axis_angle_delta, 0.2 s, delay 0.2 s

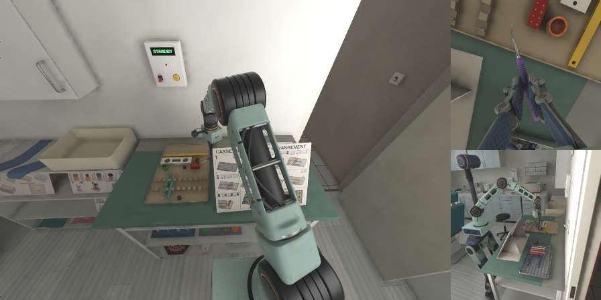R 587 176 94, 0 0 -100, 82 58 0, 10. Base. Camera 3 132 681, 72 -3 -69, -4 -100 0

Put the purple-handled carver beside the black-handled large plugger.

position: 1.5 -8.1 -0.1; rotation: -0.02 0.00 -1.00 31.6; gripper: 0.7
base: 0.0 0.0 0.0
